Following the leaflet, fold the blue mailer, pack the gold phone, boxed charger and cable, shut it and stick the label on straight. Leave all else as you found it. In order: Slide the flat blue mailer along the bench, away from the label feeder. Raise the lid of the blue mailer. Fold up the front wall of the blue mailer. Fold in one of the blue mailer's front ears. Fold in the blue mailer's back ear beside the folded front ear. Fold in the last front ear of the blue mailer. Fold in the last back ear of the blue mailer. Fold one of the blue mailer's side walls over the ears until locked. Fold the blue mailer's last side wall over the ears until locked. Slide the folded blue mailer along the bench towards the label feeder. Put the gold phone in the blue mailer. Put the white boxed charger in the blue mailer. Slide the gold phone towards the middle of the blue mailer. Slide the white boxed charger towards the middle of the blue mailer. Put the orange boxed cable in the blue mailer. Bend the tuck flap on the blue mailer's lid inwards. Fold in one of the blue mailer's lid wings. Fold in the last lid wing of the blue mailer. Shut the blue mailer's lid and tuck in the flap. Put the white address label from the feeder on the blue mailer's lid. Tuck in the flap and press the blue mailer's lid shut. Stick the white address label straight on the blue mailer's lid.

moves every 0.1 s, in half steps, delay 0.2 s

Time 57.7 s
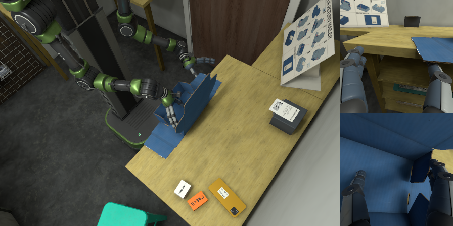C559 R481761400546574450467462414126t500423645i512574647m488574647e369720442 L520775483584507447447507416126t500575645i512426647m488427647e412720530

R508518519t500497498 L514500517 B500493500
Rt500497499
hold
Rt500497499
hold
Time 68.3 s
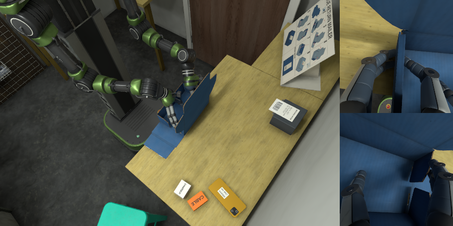C559 R481761401546574450468462413126t500425645i512574647m488574647e368720439 L512766430550579464441500419006t500514643i512492648m488491641e432721523

hold
Ri500495502 L499500498502500499500i500502499
L497502497513500491500t500498500i500503499
L494502492527500479500t500496500
Rt500494498 L492502488539500472500i500504499
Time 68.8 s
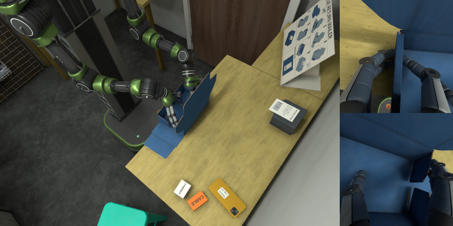C559 R481761401546574451468462413126t500425645i512574647m488574647e368720439 L512766430551579465441502419009t500515643i512489648m488489641e432721523

L492502488542500469500t500497499
L494502490532500476500i500506498m500502499
Li500508497
Li500510496m500503499
Rt500494496 Li500511496m500504499
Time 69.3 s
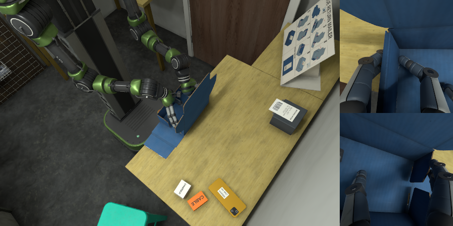C559 R481761401546574451468462413126t500425646i512574647m488574647e368720439 L511767429563575482444529423008t500512642i512486649m488488642e433721520

Li500512496
Rt500493496 Li500513495m500505499
Lt500502502i500515494m500496504
L499500498498502501500t500490497i500521491m500503501
L499500498497502503500t500479489i500529485m500513495
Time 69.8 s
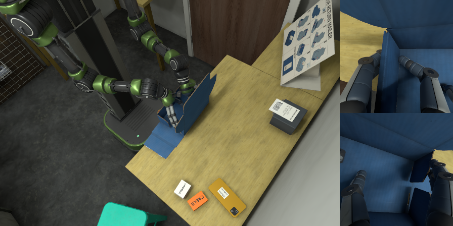C559 R481761401546574451468462413126t500425645i512574646m488574647e369720439 L511767429564575483444531423008t500512642i512487649m488488643e433721520

L500500500t500477486i500532482m500517492
Lt500477487i500535481m500516493
L500498500497500503500
L500498500494500505500
Ri500494502 L501498502488500510500t500478487
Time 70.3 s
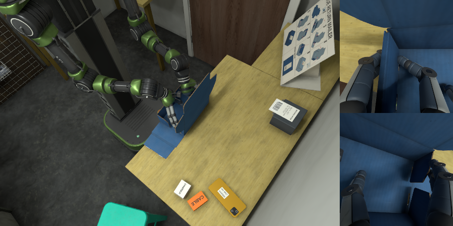C559 R481761401546574451468462413126t500425645i512574646m488574647e368720439 L511767429563575482443529423003t500509642i512488648m488490643e433721520

L503498503480502514500
L503498503474502519500
L504498505473502521500
L504498505473502521500
L504496505476500518500i500532483
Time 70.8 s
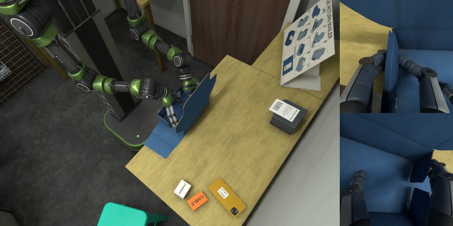C559 R481761401546574451468462413126t500425645i512574646m488574647e368720439 L511767429556578472441514420003t500510642i512489648m488490643e432721522

L503496503484500511500
Ri500494503 Lt500478487i500528485m500513494
Lt500482491i500523489m500509497
Lt500479488i500525487m500511495
L500498500t500476486i500528485m500514494
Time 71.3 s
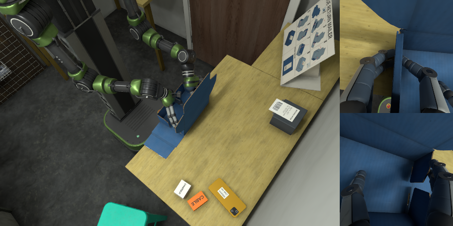C559 R481761401546574451468462413126t500425645i512575647m488574647e368720439 L512766429550579464441501419003t500511643i512491648m488490643e432721523

Lt500475485i500529484m500515493
L500498500499500498500i500528485m500514494
Ri500493502 L498496501495500488500t500477487i500527486m500513494
Rt500494498 L497496503492502478500t500478488i500526487m500512495
L498498504488502468500i500525487m500511495
L498500504487502464500t500481489i500523488m500509496
L498504504494504463500t500486494i500519491m500504499
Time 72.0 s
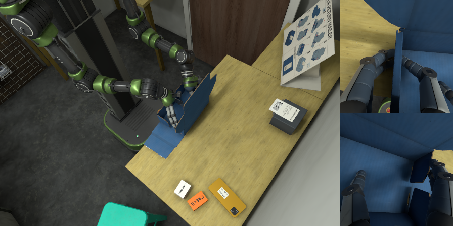C559 R481761401546574451468462413126t500425646i512574647m488574647e368720439 L512766430556573462441503419003t500511643i512491648m488491643e429721525

L498508504503504463500t500485493i500520491
L498516504510504465500t500482491i500521489m500506497
Rt500495497 L497520503512502471500t500479489i500523489m500508497
L500520503509502477500t500478488i500524488
Ri500493503 L500520503t500479489i500527486m500510496
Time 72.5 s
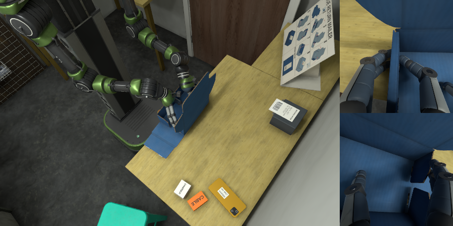C559 R481761401546574450468462413126t500424646i512574646m488574647e368720439 L512765430568564463441517421004t500512643i512490649m488491643e427721528

Rt500496497 Li500529485m500511495
hold
Rt500497498
hold
Rt500497499i500492502 L500514506496506498500t500482491i500527486m500509496
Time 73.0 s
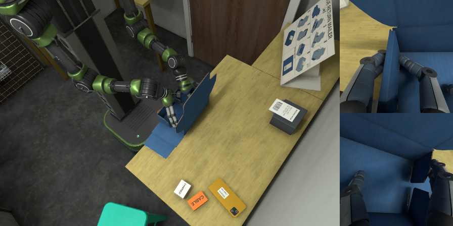C559 R481761401546574450468462413126t500424644i512574647m488574647e369720439 L512766429572560466444523421003t500511643i512489649m488491643e426721528

L500510506487506503500t500485493i500524488m500507497
L501506507479506510500t500487495i500523489m500505498
Rt500497500 L501504507473506515500t500489496i500522490m500504499
R497516503t500498500i500493503 L499500508470508518500t500490496i500521490
R494504500 L498500507475508514500t500492497i500520491
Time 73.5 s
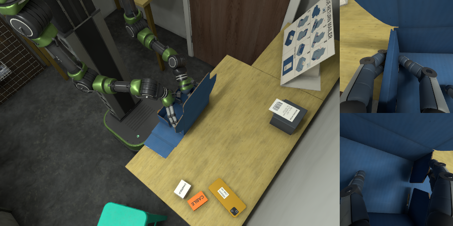C559 R481761401546574451468462413126t500423644i512573646m488574647e368720439 L512766429571561463444516418004t500510643i512489649m488490644e426721529

R492490494i500494503
R488474486t500502501 L497502505t500493497m500507497
R482462479501502502500t500503501 L497502505493510501500
R463458472522518495500t500503501 L493504504494512500500t500493497i500517492
R438460464545534485500i500502500 L491504502497514500500m500506497
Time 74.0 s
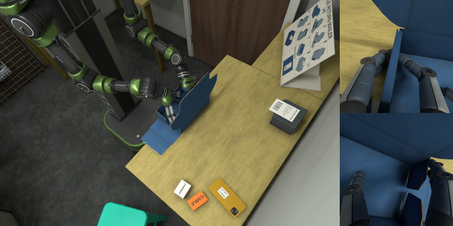C559 R480758400544574450469461413126t500422645i512568649m488574647e368720439 L512766430567561457443505418004t500511643i512491649m488489644e425721530

R418462457560546478500i500504499 L490504503497516500500
R407462450562548474500t500501500i500505498 L490504503497516500500
R393458433539534469500i500504498
R387454420512520468500
R410464435496508474500 Li500515493m500506498
